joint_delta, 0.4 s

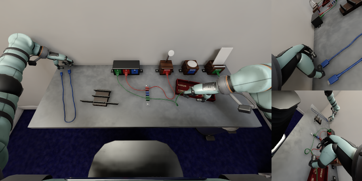R joints 13 59 4 134 -123 99 125, 350 -243 107, 0 0 -100, 34 94 0, 16, tips 14 19 91, 14 60 92, 5 37 62. L joints 65 50 -28 27 127 -101 -53, 601 422 31, -6 -1 -100, -43 90 1, 19, tips 14 -18 90, 14 -62 91, 6 -37 63. Torso joints 209. Base. Head 0 50. Camera 154 0 514, 51 0 -86, 0 -100 0

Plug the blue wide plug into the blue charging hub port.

R501500499500500500500501t501499500i500500500m500500500 L471507505543507495498499t500500500i500500500m500500500 B500500500
